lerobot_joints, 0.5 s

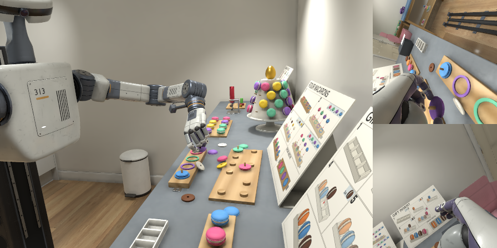R joints -7 48 76 128 -87 85 -111, 350 -447 346, 61 73 -31, 78 -63 7, 96, tips 15 -12 123, 21 106 124, 4 106 125, -13 107 122, -28 104 102. L joints 65 53 -64 105 97 -61 -65, 544 157 70, 39 -7 -92, 18 98 0, 21, tips 17 -22 107, 17 -71 107, 7 -45 63, -10 -43 56, -22 -41 51. Torso joints 597. Base. Camera 725 -673 377, -26 94 -24, 97 25 -7
{"right_j1.pos": -7.0, "right_j2.pos": 47.6, "right_j3.pos": 76.5, "right_j4.pos": 128.4, "right_j5.pos": -87.2, "right_j6.pos": 85.3, "right_j7.pos": -110.9, "right_grip.pos": 100, "right_thumb_x.pos": 14.9, "right_thumb_y.pos": -12.0, "right_thumb_z.pos": 123.1, "right_index_x.pos": 21.1, "right_index_y.pos": 105.6, "right_index_z.pos": 124.2, "right_middle_x.pos": 3.9, "right_middle_y.pos": 106.3, "right_middle_z.pos": 125.3, "right_ring_x.pos": -12.6, "right_ring_y.pos": 106.7, "right_ring_z.pos": 121.6, "right_little_x.pos": -28.1, "right_little_y.pos": 104.4, "right_little_z.pos": 102.2, "left_j1.pos": 64.6, "left_j2.pos": 53.4, "left_j3.pos": -63.8, "left_j4.pos": 104.6, "left_j5.pos": 96.6, "left_j6.pos": -60.7, "left_j7.pos": -65.1, "left_grip.pos": 21, "left_thumb_x.pos": 17.1, "left_thumb_y.pos": -22.1, "left_thumb_z.pos": 106.6, "left_index_x.pos": 17.1, "left_index_y.pos": -70.7, "left_index_z.pos": 107.4, "left_middle_x.pos": 6.6, "left_middle_y.pos": -44.6, "left_middle_z.pos": 62.6, "left_ring_x.pos": -10.1, "left_ring_y.pos": -43.3, "left_ring_z.pos": 55.6, "left_little_x.pos": -22.1, "left_little_y.pos": -41.5, "left_little_z.pos": 50.8, "t1.pos": 596.8, "forward.pos": 0.0, "left.pos": 0.0, "turn_left.pos": 0.0}

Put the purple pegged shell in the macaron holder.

{"right_j1.pos": -7.1, "right_j2.pos": 47.6, "right_j3.pos": 76.4, "right_j4.pos": 128.4, "right_j5.pos": -87.2, "right_j6.pos": 85.3, "right_j7.pos": -110.9, "right_grip.pos": 100, "right_thumb_x.pos": 14.9, "right_thumb_y.pos": -12.0, "right_thumb_z.pos": 123.1, "right_index_x.pos": 21.1, "right_index_y.pos": 105.6, "right_index_z.pos": 124.3, "right_middle_x.pos": 3.9, "right_middle_y.pos": 106.3, "right_middle_z.pos": 125.3, "right_ring_x.pos": -12.6, "right_ring_y.pos": 106.7, "right_ring_z.pos": 121.6, "right_little_x.pos": -28.1, "right_little_y.pos": 104.3, "right_little_z.pos": 102.2, "left_j1.pos": 62.8, "left_j2.pos": 55.9, "left_j3.pos": -66.3, "left_j4.pos": 113.6, "left_j5.pos": 92.2, "left_j6.pos": -56.3, "left_j7.pos": -57.9, "left_grip.pos": 6, "left_thumb_x.pos": 17.5, "left_thumb_y.pos": -29.3, "left_thumb_z.pos": 104.0, "left_index_x.pos": 18.2, "left_index_y.pos": -62.9, "left_index_z.pos": 105.0, "left_middle_x.pos": 6.6, "left_middle_y.pos": -44.6, "left_middle_z.pos": 62.5, "left_ring_x.pos": -10.4, "left_ring_y.pos": -42.8, "left_ring_z.pos": 55.8, "left_little_x.pos": -21.6, "left_little_y.pos": -41.5, "left_little_z.pos": 51.1, "t1.pos": 596.8, "forward.pos": 0.0, "left.pos": 0.0, "turn_left.pos": 0.0}
